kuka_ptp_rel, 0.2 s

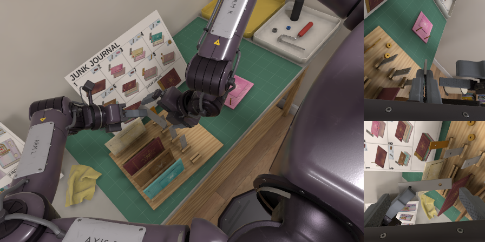R joints 102 11 -114 118 -65 -47 -91, 471 38 240, 71 20 -67, -65 -19 -74, 110. L joints 89 35 -110 72 -46 58 -95, 526 67 229, -31 -76 -57, -71 -21 67, 2. Torso joints 823. Base. Camera 118 250 831, 41 -33 -85, -77 -63 -13

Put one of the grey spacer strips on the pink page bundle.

R: PTP_REL {A1 -0.11, A2 0.06, A3 -0.24, A4 -0.32, A5 0.61, A6 -0.06, A7 -0.58}
L: PTP_REL {A1 0.00, A2 -0.06, A3 -0.01, A4 -0.07, A5 0.00, A6 0.03, A7 0.00}
L: GRIP(0.1)
